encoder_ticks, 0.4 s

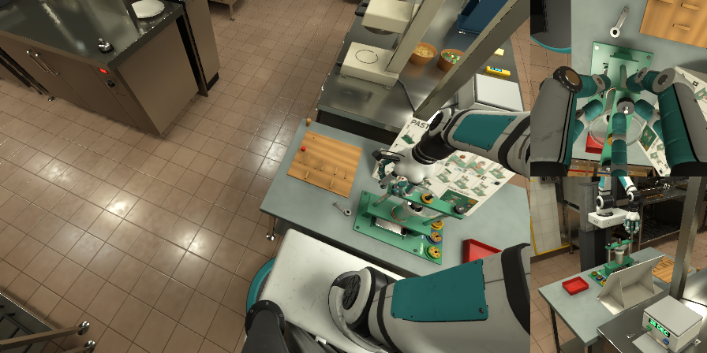R joints 4 0 130 0 50 38, 435 -28 300, 0 0 -100, 74 -67 0, 39, tips 0 -28 147, 26 -9 146, 16 22 147, -16 23 146, -27 -8 147. Torso joints 722. Base. Camera 0 213 890, 43 19 -88, 41 -91 0
2097,2050,3525,2046,2616,2483,39,0,-28,147,26,-9,146,16,22,147,-16,23,146,-27,-8,147,722,0,0,2048

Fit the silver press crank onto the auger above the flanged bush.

2070,2049,3549,2044,2593,2313,39,0,-28,146,26,-9,147,16,22,147,-15,23,147,-27,-9,146,722,0,0,2048
